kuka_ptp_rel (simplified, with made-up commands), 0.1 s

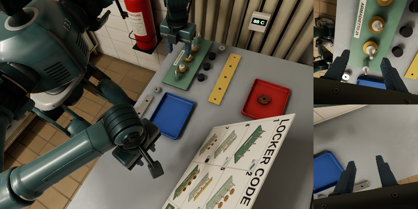R joints 104 37 -93 93 -79 95 -110, 487 -166 126, 0 1 -100, -25 -97 -1, 38. L joints 103 55 -91 112 101 -96 -35, 415 229 111, -1 0 -100, 100 -4 -1, 59. Torso joints 269. Base. Camera 650 -254 655, -33 39 -86, 89 44 -14

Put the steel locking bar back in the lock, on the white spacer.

L: PTP_REL {A1 -0.51, A2 -3.22, A3 0.32, A4 0.95, A5 0.01, A6 0.74, A7 4.12}
